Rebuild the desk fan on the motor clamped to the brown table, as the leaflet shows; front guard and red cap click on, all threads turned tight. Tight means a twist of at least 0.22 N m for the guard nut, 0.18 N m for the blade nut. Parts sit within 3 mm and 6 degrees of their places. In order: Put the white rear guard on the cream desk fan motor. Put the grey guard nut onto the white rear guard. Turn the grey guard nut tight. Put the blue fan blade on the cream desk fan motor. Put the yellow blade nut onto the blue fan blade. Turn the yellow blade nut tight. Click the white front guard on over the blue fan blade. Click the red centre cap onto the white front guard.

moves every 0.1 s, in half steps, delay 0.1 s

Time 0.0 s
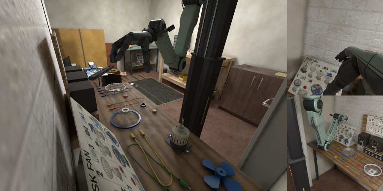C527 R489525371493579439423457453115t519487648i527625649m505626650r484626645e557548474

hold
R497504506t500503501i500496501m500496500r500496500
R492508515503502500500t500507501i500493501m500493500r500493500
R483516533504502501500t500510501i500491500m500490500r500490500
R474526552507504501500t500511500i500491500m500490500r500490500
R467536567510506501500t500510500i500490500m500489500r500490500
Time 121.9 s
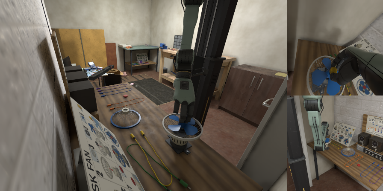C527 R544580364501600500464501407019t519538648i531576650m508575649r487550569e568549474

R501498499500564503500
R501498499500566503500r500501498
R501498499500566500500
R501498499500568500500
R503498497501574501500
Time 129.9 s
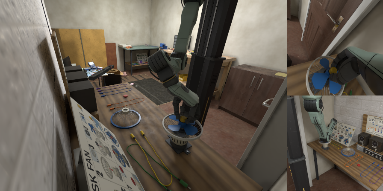C527 R543580364501600500591499460022t519536649i531577651m508577650r487548579e550538447

Rt501512496i499491497m500493497r500500496
Rt501514496i499490497m500492497
R500498503500512500500r500500496
R500498503500526500500r500500497
R500498503500548500500i498492498r500500497
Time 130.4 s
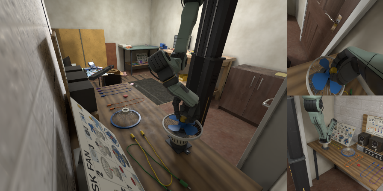C527 R543580364501600500585500447019t518537648i532575650m509576650r487548574e551539450

R500500503501572501500t503514496r500501497
R500498503500580500500
R501498501499578501500m499492497r500501497
R501500501499576501500
R501498501499572501500r500501497
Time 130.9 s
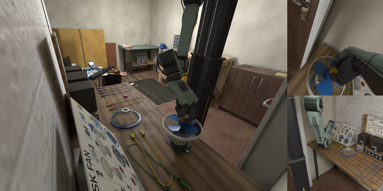C527 R543580364501600500527500404019t519537648i531576650m508575650r487550569e561547466

R501498501500568500500
R501498501500564500500
R501498501500564503500m500493497r500502499
R503498500500564503500
R503498500499564501500
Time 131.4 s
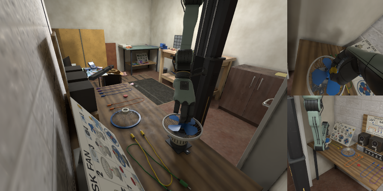C527 R544580364501600500466500406019t519537648i531575650m508575650r487552567e568549474

R503498500500564500500
R501498499501566501500
R501498499501566501500
R501498499501566501500
R501498499501572501500
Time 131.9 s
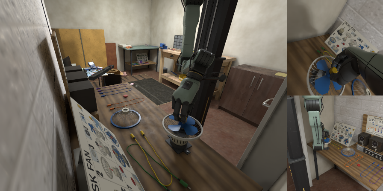C527 R544580364501600500417500444019t519537648i531575650m508575650r487552567e571548468

R501498499501578501500
R501498499501568501500t501507498i499496499m500497499
R501498499503548500500t500501500i500501500m500499500
R501498499503528500500t500499500m500501500
R501498499500512500500i500501500
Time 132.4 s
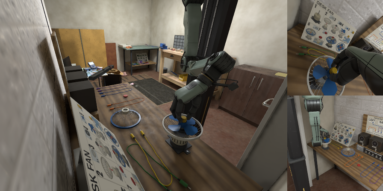C527 R544580364500600500401500488022t518535649i531577650m508576650r487552567e573544455

Rt501500500i500501500m500501500
Rt501499500i500501500
Rt501497500i500503500m500503500
Ri500502500m500503499
R500500500501492499500i500502500
R499500501500480500500m500501500r500498505
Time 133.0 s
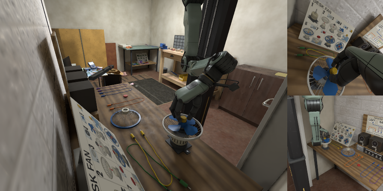C527 R544580363501600500401501486029t519532649i531580650m508580649r487552567e573544455

R499500501500462500500r500498506
R500500503500440500500r500499506
R499500504500426500500r500499506
R497500503500426500500r500499506
R499500501497430500500r500498505
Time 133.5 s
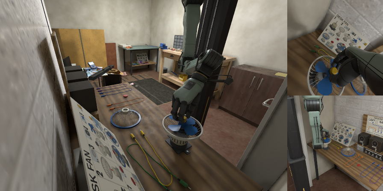C527 R544580364500600501428501431029t519532649i531580650m508580650r487549578e571548468

R499500501497434500500
R499500501499434499500
R497500500499436499500
R499502501499436499500
R499500501499436499500
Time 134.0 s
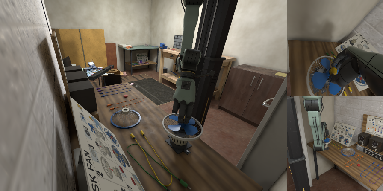C527 R544580364500600501477500403029t519532649i531580650m508580650r487548580e568549473

R497500500499438499500
R497500500500438497500
R497500500501434499500
R497500500500430500500
R499500499501428499500
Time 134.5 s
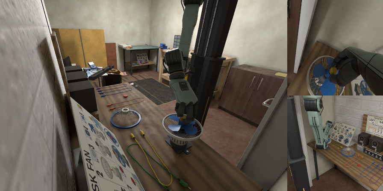C527 R543580364499600500539500408029t519532649i531580650m508580650r487548580e561546466

R499500499501424499500
R499500499501418499500
R499500499501424499500t500502500i499496500m500497500
R500498500501444499500t500505500i499494500m500495500
R500498500501466499500i500494500m500495500
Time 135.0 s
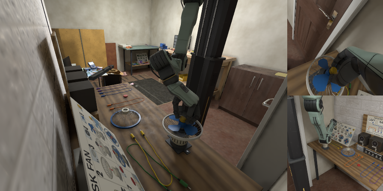C527 R543580364500600499588500453025t520534649i531578651m508578650r487548580e551539449

Rt500504500i500499499m500495500
R500500503503504500500t500503499i500495498m500499499
R500500503501518499500t501509498i499492498m500496498r500501497
R500500503500534500500t501511497i499491498m500495497r500500496
R500500503501558501500t502513496m500494497
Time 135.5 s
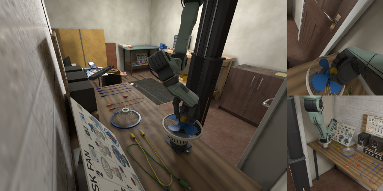C527 R543580364501600500584500446020t519537648i531575650m508576650r487549577e552540451

R500500503500578500500t502511497i498493498m500495498r500500497
R500498503500580500500t503512497i498492498m500494498r500500497
R500498503499576501500t503514496i498491497r500500497
R501500501499574501500m499492497r500501497
R501500501499570501500m499493497r500501497
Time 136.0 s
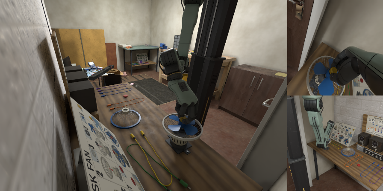C527 R543580364501600500521500402019t519537648i531575650m508575649r487549572e562547467

R501498501499568501500r500501497
R501498501500566500500
R501498501500566500500r500501498
R501498501500564503500
R503498500500564503500
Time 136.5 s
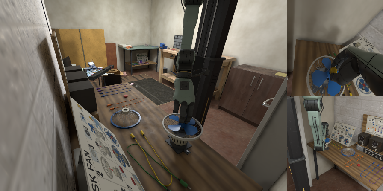C527 R544580364501600500466501406019t519537648i531575650m508575649r487550569e568549474

R503498500500564500500r500502499
R501498499500566500500
R501498499501566501500
R501498499501570501500t505515496m500494498
R501498499501576501500
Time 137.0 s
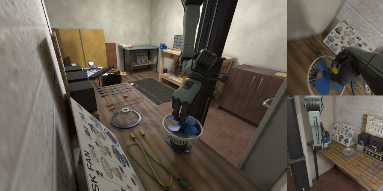C527 R544580364501600500416501445019t516537648i531575650m508575649r487552568e571547467

R500498500501574501500
R500498500501558501500
R500498500503538500500t508515496m500493497
R500498500503520500500
hold
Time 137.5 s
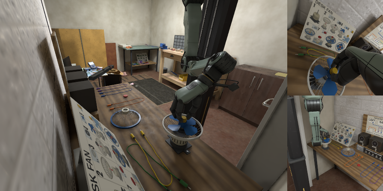C527 R544580363500600500401500488019t516537648i531574650m508576650r487552568e573544455

hold
Rt507511498i498494499m500494498
R499496501t503504499i499498499m500498499
Rt500499500i500501500m500501500
hold
Ri500501500m500501500
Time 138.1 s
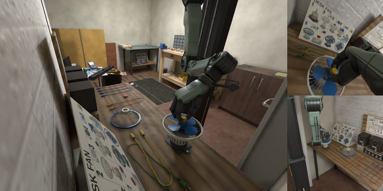C527 R544580364500600500401500488022t515535648i531575650m508578650r487552568e573544455

Rt501500500i500501500m500501500
hold
R500494500t500498500i500502500m500502500
R500486500t500499500m500501500
R499470501499498499500t501496500i500505500m500503500r500499502
R495458506497496500500t502493500i500508500m500506500r500498506
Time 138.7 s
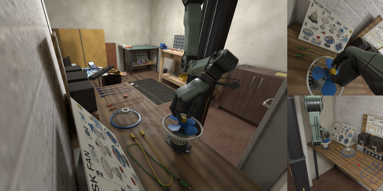C527 R544575364501600499401500488029t516532648i531580650m508581650r487551569e573543454

R472458526489492503500t503490500i499510500m500510500r500499506
R447466547481488507500t502489500i499511500m500511500r500499507
R436484559474488511500r500499506
R435502560471486514500t501496500r500498505
R432514560477484517500
